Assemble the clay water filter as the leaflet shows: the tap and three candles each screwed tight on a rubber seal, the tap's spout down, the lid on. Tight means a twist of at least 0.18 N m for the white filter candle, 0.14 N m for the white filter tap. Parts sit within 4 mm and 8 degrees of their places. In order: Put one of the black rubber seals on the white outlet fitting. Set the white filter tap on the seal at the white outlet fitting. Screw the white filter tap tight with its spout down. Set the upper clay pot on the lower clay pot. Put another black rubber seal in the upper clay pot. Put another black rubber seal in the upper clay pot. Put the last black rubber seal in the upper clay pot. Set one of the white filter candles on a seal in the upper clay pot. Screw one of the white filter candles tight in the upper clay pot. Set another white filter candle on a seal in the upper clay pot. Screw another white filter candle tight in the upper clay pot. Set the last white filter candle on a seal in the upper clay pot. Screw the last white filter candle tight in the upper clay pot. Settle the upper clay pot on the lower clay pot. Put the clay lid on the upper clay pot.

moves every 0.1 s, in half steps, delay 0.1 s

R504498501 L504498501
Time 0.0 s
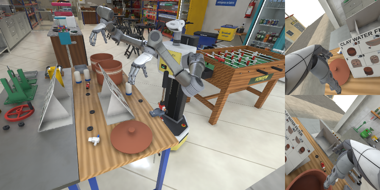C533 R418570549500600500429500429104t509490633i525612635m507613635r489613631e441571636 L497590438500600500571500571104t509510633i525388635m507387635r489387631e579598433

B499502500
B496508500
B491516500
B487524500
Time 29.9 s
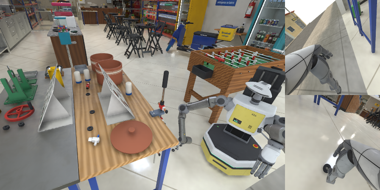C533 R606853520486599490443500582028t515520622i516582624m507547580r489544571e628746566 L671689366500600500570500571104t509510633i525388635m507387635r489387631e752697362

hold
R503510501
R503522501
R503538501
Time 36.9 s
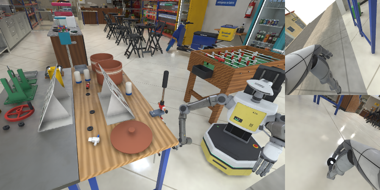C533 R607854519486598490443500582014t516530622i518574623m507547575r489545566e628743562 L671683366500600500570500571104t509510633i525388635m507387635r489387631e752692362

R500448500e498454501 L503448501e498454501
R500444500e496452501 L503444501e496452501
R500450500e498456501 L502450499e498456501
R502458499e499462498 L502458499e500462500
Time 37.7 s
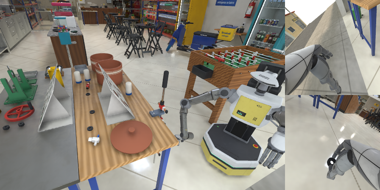C533 R607834519486598490443500582014t516530622i518574623m507547575r489545566e628724562 L671663366500600500570500571104t509510633i525388635m507387635r489387631e752673363

R500458500e499460498 L502456499e500460500
R500460500e501462497 L504460499e500464500
R500456500e501460497 L503458501e500462500
R500456500e501460497 L503458501e500460500
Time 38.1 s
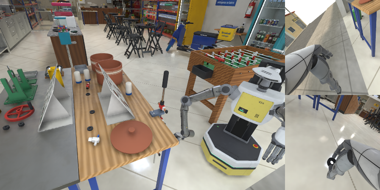C533 R607825519486598490443500582014t516530622i518574623m507547575r489545566e628715562 L671654366500600500570500571104t509510633i525388635m507387635r489387631e752664362

R501456502e499460498 L503456501e500460500
R503458501e499460498 L502458499e500460500
R500458500e501462497 L502458499e500462500
R500456500e501462497 L503458501e500462500
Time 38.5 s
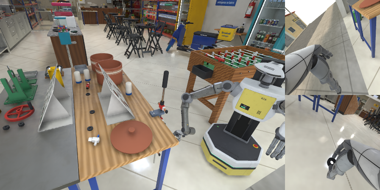C533 R607816520486598490443500582014t516530622i518574623m507547575r489545566e628706562 L671645366500600500570500571104t509510633i525388635m507387635r489387631e752654362

R502458499e501462497 L503458501e500462500
R502456499e501460497 L504456501e500460500
R500456500e501458497 L504456499e500460500
R500456500e501458497 L502456499e500460500
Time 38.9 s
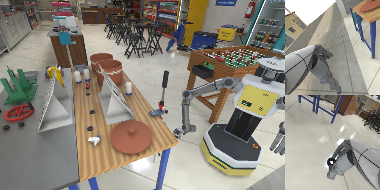C533 R607807519486598490443500582014t516530622i518574623m507547575r489545566e628697562 L671636366500600500570500571104t509510633i525388635m507387635r489387631e752645362

R502454499e499458498 L503456501e498458501
R502456499e499460498 L503458501e500460500
R500456500e499460498 L503458501e500460500
R500458500e501460497 L502458499e498460501
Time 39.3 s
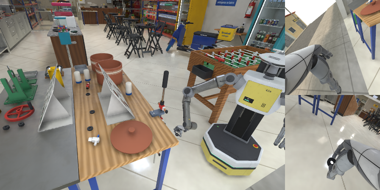C533 R607798519486598490443500582014t516530622i518574623m507547575r489545566e628688562 L671627366500600500570500571104t509510633i525388635m507387635r489387631e752636362

R500456500e501460497 L502456499e500460500
R503456501e501460497 L504456501e500460500
R503456501e501460497 L504458501e500460500
R500460500e502462495 L503462501e500462500
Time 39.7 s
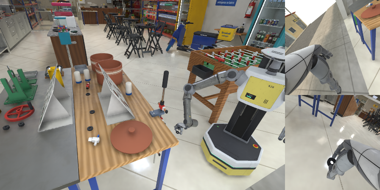C533 R607788519486598490443500582014t516530622i518574623m507547575r489545566e628679562 L671617366500600500570500571104t509510633i525388635m507387635r489387631e752627362

R500468500e504468492 L502468499e502468499
R502476499e502476495 L502476499e502476499
R502484499e501486497 L503486501
L503492501
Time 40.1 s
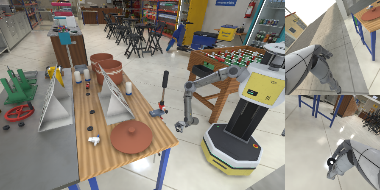C533 R607783519486598490443500582014t516530622i518574623m507547575r489545566e628671562 L671612366500600500570500571104t509510633i525388635m507387635r489387631e752620362

hold
R501496502
hold
hold
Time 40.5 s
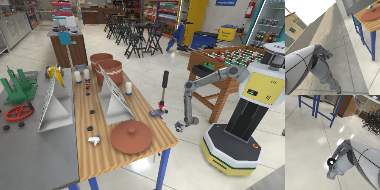C533 R607782520486598490443500582014t516530622i518574623m507547575r489545566e628671562 L671611366500600500570500571104t509510633i525388635m507387635r489387631e752619362

hold
B500496500
B501487500
B503477500
B504467500
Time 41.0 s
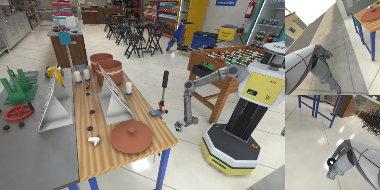C533 R605782521485598490443500582014t516530622i518574623m507547575r489545566e626671563 L670611367500600500570500571104t509510633i525388635m507387635r489387631e751619364

B504458500
B505450500
B506444500
B507439500
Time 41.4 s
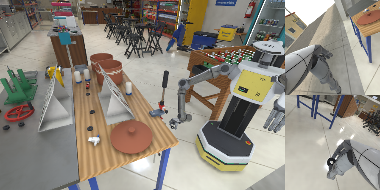C533 R591782532485598490443500582014t516530622i518574623m507547575r489545566e613671574 L656611379500600500570500571104t509510633i525388635m507387635r489387631e737619375

B507436499
B507433499
B507432500
B507434500
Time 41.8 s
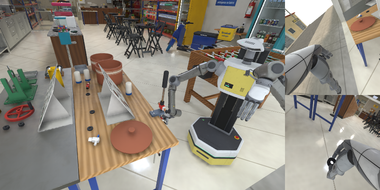C533 R569782550486598490443500582014t516530622i518574623m507547575r489545566e591671592 L633611396500600500570500571104t509510633i525388635m507387635r489387631e714619392

B507436500
B506440500
B506446500
B505453499
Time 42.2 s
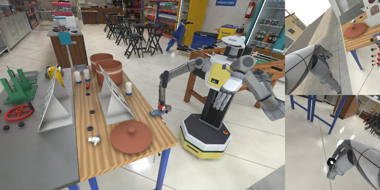C533 R547782567486598490443500582014t516530622i518574623m507547575r489545566e569670609 L611611414500600500570500571104t509510633i525388635m507387635r489387631e693619410

B504461499
B503470500
B502479500
B501489500
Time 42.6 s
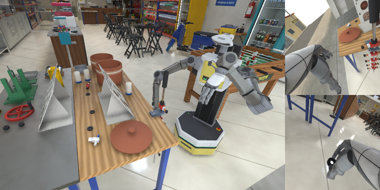C533 R534782579486598490443500582014t516530622i518574623m507547575r489545566e555670621 L597611425500600500570500571104t509510633i525388635m507387635r489387631e679619421

hold
hold
hold
hold
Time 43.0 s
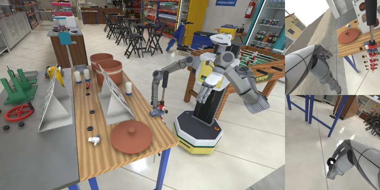C533 R532782580486598490443500582014t516530622i518574623m507547575r489545566e553670622 L596611427500600500570500571104t509510633i525388635m507387635r489387631e677619423

hold
hold
hold
R502488499
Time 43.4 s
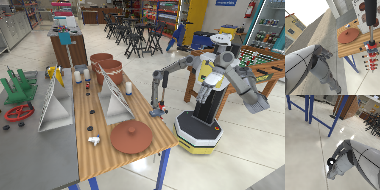C533 R531782580486598490443500582014t516530622i518574623m507547575r489545566e553671622 L595611427500600500570500571104t509510633i525388635m507387635r489387631e676619423

R500476500
R500456500
R500438500
R502424499
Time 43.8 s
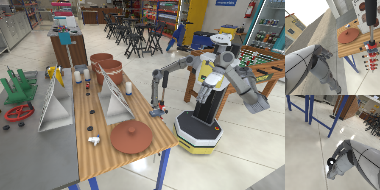C533 R531777580486598490443500582014t516530622i518574623m507547575r489545566e551667624 L595611427500600500570500571104t509510633i525388635m507387635r489387631e677619423

R502416499
R501412502
R500412500
R500412500
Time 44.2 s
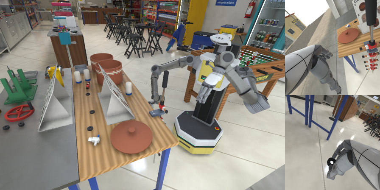C533 R532760580485598490443500582014t516530622i518574623m507547575r489545566e547656629 L595611427500600500570500571104t509510633i525388635m507387635r489387631e677619423

R502412499
R502410499
R500410500
R500412500
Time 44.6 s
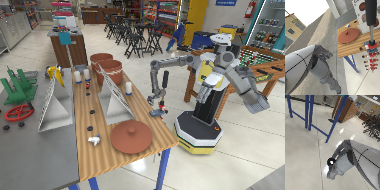C533 R532741580485598490443500582014t516530622i518574623m507547575r489545566e544644634 L595611427500600500570500571104t509510633i525388635m507387635r489387631e677619423

R502412499
R502412499
R500412500
R500412500
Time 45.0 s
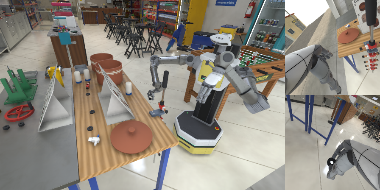C533 R532722580485598490443500582014t516530622i518574623m507547575r489545566e542632637 L595611427500600500570500571104t509510633i525388635m507387635r489387631e677619423

R502410499
R502410499
R500412500500502500500
R497416503494506502500
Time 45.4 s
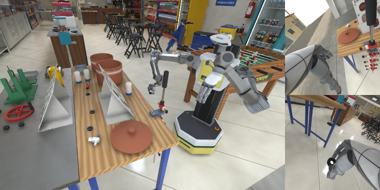C533 R531703580485598490443500582014t516530622i518574623m507547575r489545566e542620641 L595611427500600500570500571104t509510633i525388635m507387635r489387631e677619423

R490422508484512504500
R482430515473520508500
R474438522461530510500
R467444527454538513500
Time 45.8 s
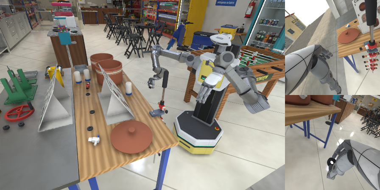C533 R529686582481596480451508587014t516530622i518574623m507547575r489545566e547605648 L595611427500600500571500571104t509510633i525388635m507387635r489387631e677619423

R463448528448542515500
R462450529444544516500
R463450528444544516500
R463452528444544516500
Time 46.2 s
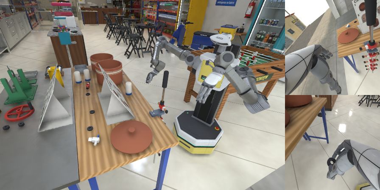C533 R520674586461580455476538589014t516530622i518574623m507547575r489545566e560585658 L595611427500600500571500571104t509510633i525388635m507387635r489387631e677619423

R463452526444542516500
R463454526444542516500
R465454526444544516500
R464454524444544516500
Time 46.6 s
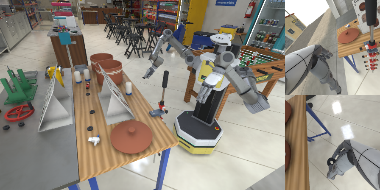C533 R510663591435552444497571570014t516530622i518574623m507547575r489545566e573570661 L595611427500600500570500571104t509510633i525388635m507387635r489387631e677619423

R463452520446544515500
R463454520446542515500
R463456520446542515500
R465466515452540513500
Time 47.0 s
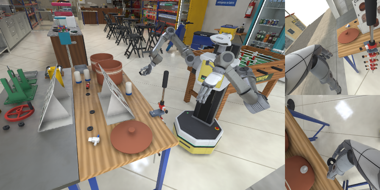C533 R501652596414521455505594535014t516530622i518574623m507547575r489545566e580566664 L595611427500600500570500571104t509510633i525388635m507387635r489387631e677619423

R466480510458534513500
R464504500471524508500
R461520491483514506500
R456530484492506503500
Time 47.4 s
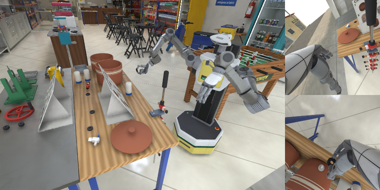C533 R492648599403502474501600504014t516530622i518574623m507547575r489545566e577570665 L595611427500600500570500571104t509510633i525388635m507387635r489387631e677619423

R457530482
R467524485
R477514489
R490506495
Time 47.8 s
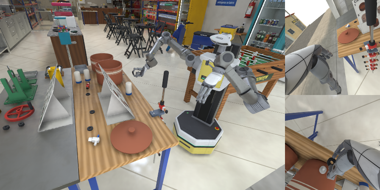C533 R482654596403500476500600500014t516530622i518574623m507547575r489545566e568578662 L595611427500600500571500571104t509510633i525388635m507387635r489387631e677619423

R497502497
hold
hold
hold
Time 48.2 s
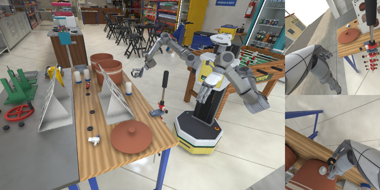C533 R480655595403501476500600500014t516530622i518574623m507547575r489545566e566579662 L595611427500600500570500571104t509510633i525388635m507387635r489387631e677619423

hold
hold
R505496502
hold
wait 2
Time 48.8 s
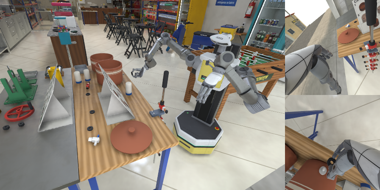C533 R480655595403500476500600500014t516530622i518574623m507547575r489545566e567579662 L595611427500600500570500571104t509510633i525388635m507387635r489387631e677619423

R483498494499502503500
R461498487498502505500
R446498481t501502500i499498500r500500501
R442498481498502505500t501502500m500500501
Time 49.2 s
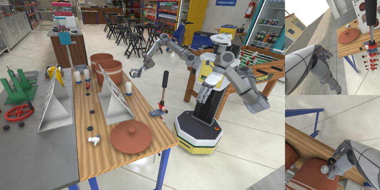C533 R474655593403498477498600499014t516530622i518574623m507547575r489545566e564581661 L595611427500600500570500571104t509510633i525388635m507387635r489387631e677619423

R451496482t501502500
R463496486499500503500t501503499
R472500489
R475504490
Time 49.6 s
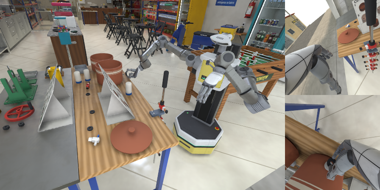C533 R465654590402497478497600499015t516529623i518572624m507547575r489545567e559587657 L596611427500600500571500571104t509510633i525388635m507387635r489387631e677619423

R476504492
hold
R478506493
R481510494
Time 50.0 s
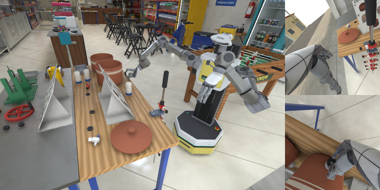C533 R463654589403500478500600500014t516529622i518572624m507547575r489545567e558588657 L596611427500600500571500571104t509510633i525388635m507387635r489387631e676619423

hold
R497510499
R497510497
hold
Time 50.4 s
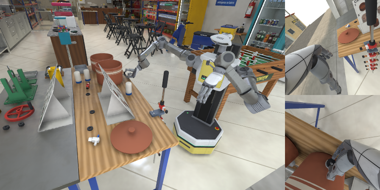C533 R462654589403499478499600499015t516528622i518570624m507547575r489545567e557589656 L596611427500600500570500571104t509510633i525388635m507387635r489387631e677619423

R495508498
hold
R493508498
hold
R488508496
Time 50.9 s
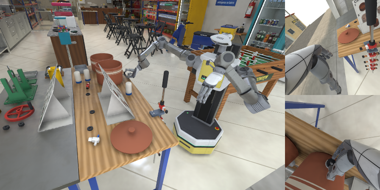C533 R462654589403499478499600499015t516528622i518570624m507547575r489545567e557589656 L596611427500600500570500571104t509510633i525388635m507387635r489387631e676619423

R483508495
R478508493
R473510491
R473510491
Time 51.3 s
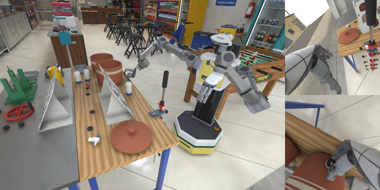C533 R461654588402499478499600499015t516528622i518570623m507547575r489545567e556589656 L596611427500600500571500571104t509510633i525388635m507387635r489387631e676619423

R475510490
hold
hold
hold
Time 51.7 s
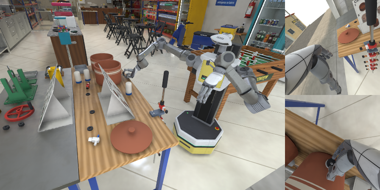C533 R459654587402499478499600499015t516527622i518570623m507547575r489545567e555591655 L596611427500600500571500571104t509510633i525388635m507387635r489387631e676619423

Rt500502500i500501500
Rt500499500i500499500
Ri500501500
hold
Rt500499500i500504500
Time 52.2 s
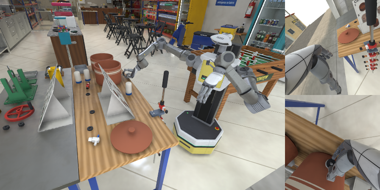C533 R459654587402500478500600500016t516525622i518568623m507547575r489545567e555591654 L596611427500600500570500571104t509510633i525388635m507387635r489387631e676619423

hold
R496506501t500497500i499510501
Ri498512501
Rt500497500i498513501
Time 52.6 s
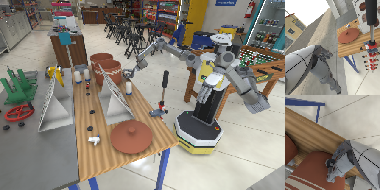C533 R457654586403498478498600499018t515523622i519567622m507547575r489545567e554591654 L596611427500600500570500571104t509510633i525388635m507387635r489387631e677619423

Rt500500499i498513501
Rt500502500i498513501
Ri498513500
Ri498513500
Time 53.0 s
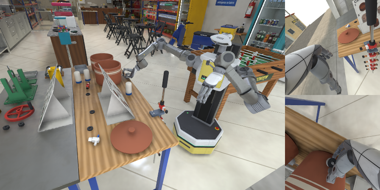C533 R457653586403498478498600499021t515522622i518572623m507547575r489545567e554591654 L596611427500600500570500571104t509510633i525388635m507387635r489387631e677619423

hold
Ri498513500
hold
Ri498513500
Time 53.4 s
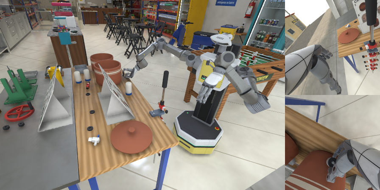C533 R457653586403498478498600499021t515523622i518573623m507547575r489545567e554591654 L596611427500600500570500571104t509510633i525388635m507387635r489387631e677619423

hold
R508516504i498513500
R515516507
R533516515
